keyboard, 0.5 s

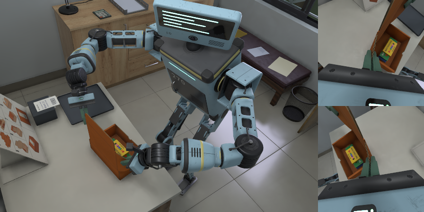R -261 910 776, 25 71 -65, -94 3 -33, 2. L -70 912 575, -64 72 28, 39 -2 92, 2. Base. Camera 1081, 5 71 70, 100 -8 0

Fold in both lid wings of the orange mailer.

R> d17 f1 w2 i1 e25 x2 L> d3 r1 w17 q25 x2
